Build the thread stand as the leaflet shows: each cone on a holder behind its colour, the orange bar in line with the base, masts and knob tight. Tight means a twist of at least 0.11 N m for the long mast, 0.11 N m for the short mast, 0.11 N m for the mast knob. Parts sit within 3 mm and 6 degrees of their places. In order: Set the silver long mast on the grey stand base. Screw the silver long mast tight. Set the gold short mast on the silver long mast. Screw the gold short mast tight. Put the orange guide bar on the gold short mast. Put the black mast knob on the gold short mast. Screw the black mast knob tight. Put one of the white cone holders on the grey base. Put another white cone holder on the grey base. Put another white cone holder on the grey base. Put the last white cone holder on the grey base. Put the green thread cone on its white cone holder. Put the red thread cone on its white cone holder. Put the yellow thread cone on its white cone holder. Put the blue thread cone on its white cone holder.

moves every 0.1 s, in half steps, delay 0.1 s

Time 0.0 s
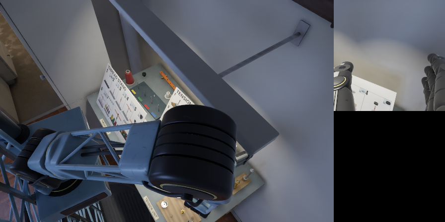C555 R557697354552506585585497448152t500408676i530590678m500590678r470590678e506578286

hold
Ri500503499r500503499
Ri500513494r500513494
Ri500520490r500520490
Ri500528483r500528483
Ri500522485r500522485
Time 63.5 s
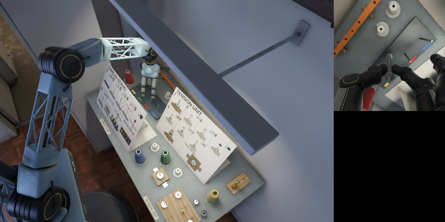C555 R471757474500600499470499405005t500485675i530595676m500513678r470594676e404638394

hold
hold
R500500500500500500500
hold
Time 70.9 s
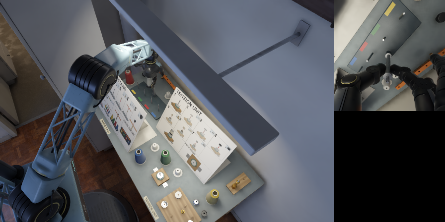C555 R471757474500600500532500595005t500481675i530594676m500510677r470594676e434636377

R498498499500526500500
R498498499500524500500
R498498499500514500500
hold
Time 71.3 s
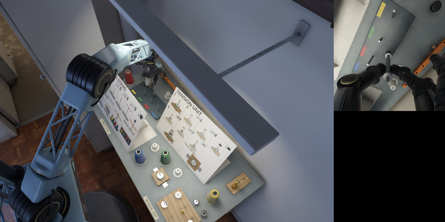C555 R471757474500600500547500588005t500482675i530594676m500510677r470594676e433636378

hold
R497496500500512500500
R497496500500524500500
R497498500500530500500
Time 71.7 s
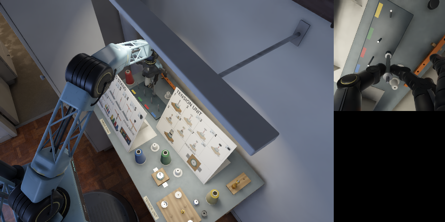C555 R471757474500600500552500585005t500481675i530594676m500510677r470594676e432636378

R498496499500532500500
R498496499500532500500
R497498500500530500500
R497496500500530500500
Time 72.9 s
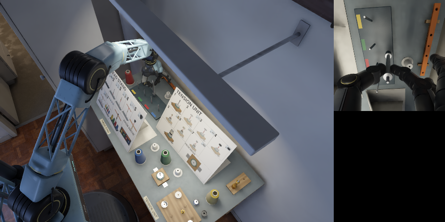C555 R472757474501600500588499547005t500482675i530594676m500510677r470594676e427635381

R496496502500532500500
R496496502502530501500
R496496502502530501500
R496496502500528500500
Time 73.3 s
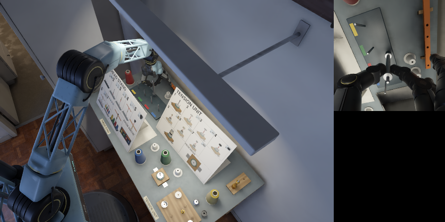C555 R472757474500600500597500525005t500482675i530594676m500510677r470594676e425635382

R496496502500518500500
hold
hold
R496496502500512500500
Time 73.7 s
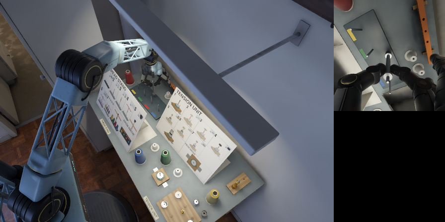C555 R472757474500600500599500517005t500482675i530594676m500510677r470594676e424635383

R496496502500524500500
R496496502500530500500
R496496502502530501500
R496496502502530501500
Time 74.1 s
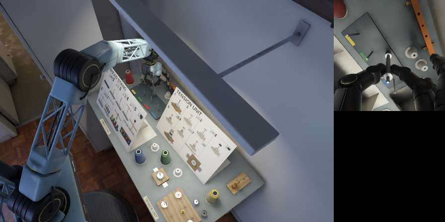C555 R472757474500600500600500497005t500482675i530594676m500510677r470594676e422635384

R495496504500532500500
R495496504500532500500
R495496504500528500500
R496496505502518501500
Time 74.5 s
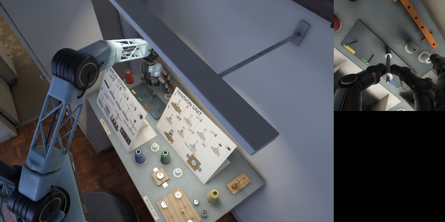C555 R472757474500600500597499477005t500482675i530594676m500511677r470594676e420635385

hold
hold
R496496505500512500500
R496496505500524500500
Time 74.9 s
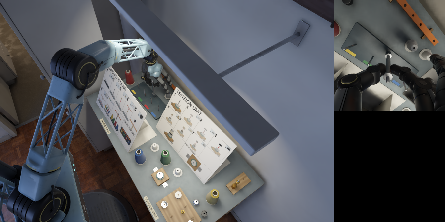C555 R472757473500600500595500469005t500482675i530594676m500511677r470594676e419635385

R496496505500530500500
R496496505502530501500
R496496505502530501500
R496496505502530501500
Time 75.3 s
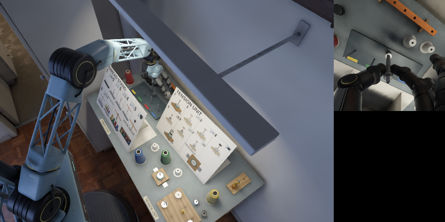C555 R472757473500600500586500449005t500482675i530594676m500511677r470594676e417635387

R496496505500530500500
R496496505500528500500
R496496505500518500500
hold
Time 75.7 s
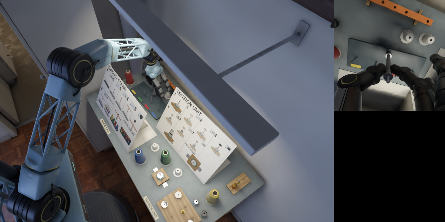C555 R472757473500600499575499433005t500482675i530594676m500511677r470594676e415636388

hold
R496496505503512500500
R498496506503524500500
R498496506502530501500
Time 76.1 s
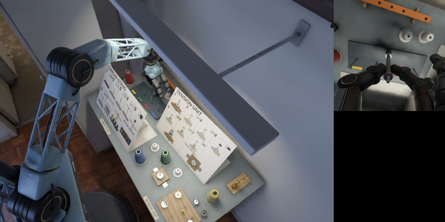C555 R472757473500600500568500427005t500482674i530594676m500511677r470594676e414635388

R498496506500532500500
R498496506500532500500
R498496506503530500500
R498496506503530500500
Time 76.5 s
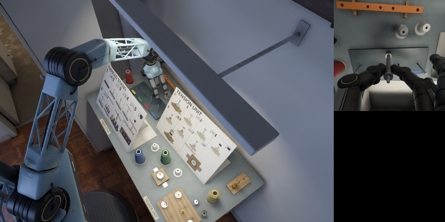C555 R471757473500600499550499413005t500482674i530594676m500511677r470594676e412636389

R498494506502528501500
R498496506500518500500
hold
hold
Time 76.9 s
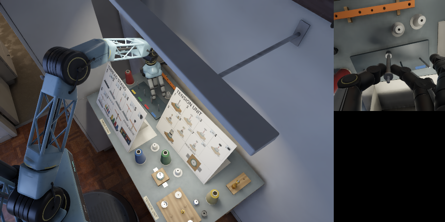C555 R471757473500600499537499407005t500482674i530594676m500511678r470594676e411636390

hold
R499496504503502500500t500509497m500484494
R499496502t500501500m500499500
R499496502502498501500t500499500m500501500
R500498503500490500500
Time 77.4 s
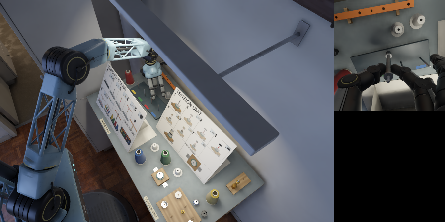C555 R471757473500600500536500407008t500482675i530594676m500513679r470594676e410636390

R500500500500470500500t500499500m500499499
R500500500500446500500t500498500m500499499
R500500500500426500500t500497500m500501499
R502500501500412500500
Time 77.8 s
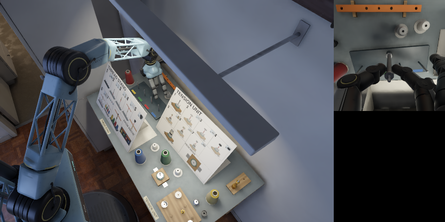C555 R471757474500600500561500421011t500480675i530594676m500515678r470594676e414635388

R500500500500404500500t500499500
R501498498500404500500t500501500m500500499
R501500498499404502500t500502500
R500500500499404502500t500501500i500511494m500503500r500511494
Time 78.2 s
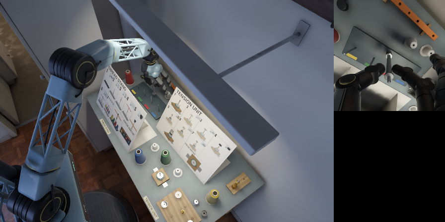C555 R471757474501600500598499478013t500479675i530594676m500516677r470594676e420635385

R500502500500404500500i500514493m500504501r500514493
R498500499500404500500t500499501i500520489r500520489e539500477
R498498499499404502500t500498501i500518489r500518489
R501500498499404502500i500514490r500514490
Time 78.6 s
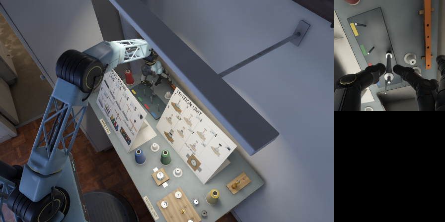C555 R471757474501600500588499548016t500479675i530611667m500519678r470611668e428635380

R500500500500406500500i500509493m500501500r500509492
R500500500502410501500i500505495r500505495
R500498500500438500500i500503497r500504497
R501500498500470500500i500503497
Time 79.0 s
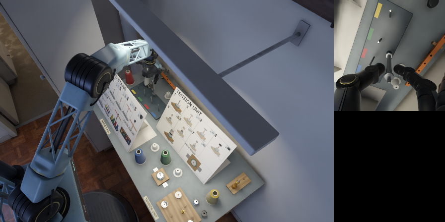C555 R471757474500600500539500592018t500478676i530621660m500520678r470622659e434636377

R498498499500490500500
hold
R500500500i500505496
hold
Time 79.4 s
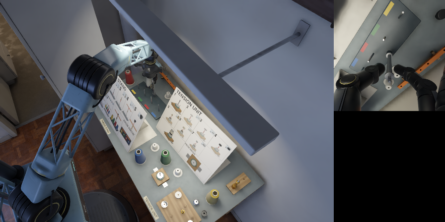C555 R471757474501600500532500595018t500478676i530621660m500520678r470625657e434636377

Rt500501500i500503497m500498500
R500500500500502500500t500505500m500495500
R500500500500504500500
R500500500500506500500m500495500
